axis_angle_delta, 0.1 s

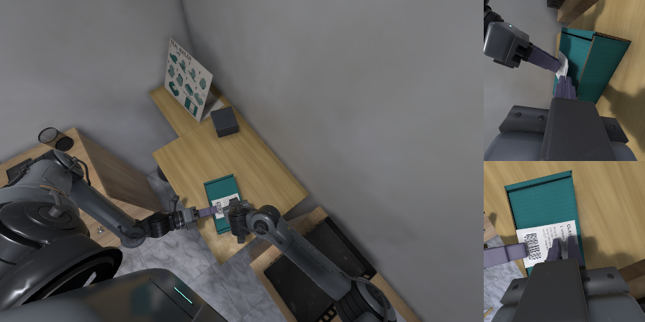R 299 132 93, 25 33 -91, 80 -59 0, 17. L 233 188 93, 75 -56 -34, -27 20 -94, 0. Base. Head 35 68. Camera 207 33 890, 31 22 -93, 57 -82 0

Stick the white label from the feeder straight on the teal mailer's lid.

right position: -0.1 0.0 -0.6; rotation: 0.81 -0.37 0.45 0.2
left position: 0.0 0.0 0.0; rotation: -0.07 0.65 -0.75 0.1; gripper: 0.0
base: 0.0 0.0 0.0
head: -0.1 0.0
